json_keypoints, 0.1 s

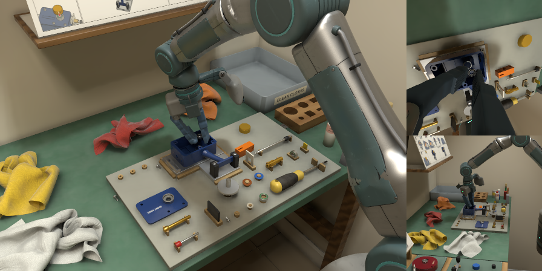R 609 -94 84, -14 -20 -97, -56 -79 25, 15. Base. Camera 13 436 695, 59 -53 -60, -66 -75 0
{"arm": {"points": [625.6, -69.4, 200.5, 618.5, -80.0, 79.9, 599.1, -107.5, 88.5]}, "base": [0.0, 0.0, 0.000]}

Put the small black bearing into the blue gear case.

{"arm": {"points": [625.5, -69.1, 197.3, 617.8, -80.7, 77.0, 599.9, -106.1, 84.9]}}
